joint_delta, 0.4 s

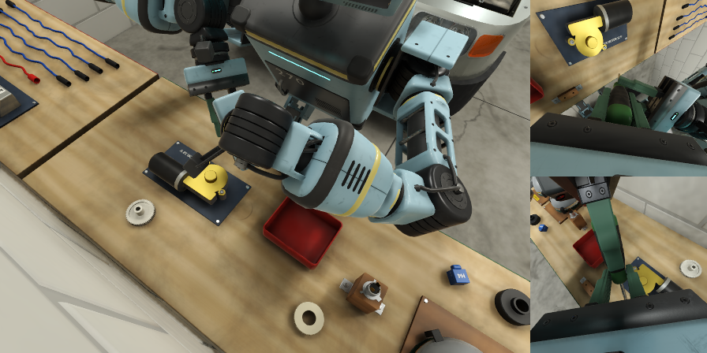R joints 146 36 -85 127 -94 60 -135, 443 -1 1051, 41 56 -72, 81 -59 1, 26. L joints 125 24 -63 87 128 -94 -133, 458 20 1073, -40 -55 -74, -31 -67 67, 29. Torso joints 322. Base. Camera 726 269 1494, -45 -28 -85, -57 82 3

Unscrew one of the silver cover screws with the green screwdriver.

R502500500501498501501474 L501500500502500500501471 B500500500
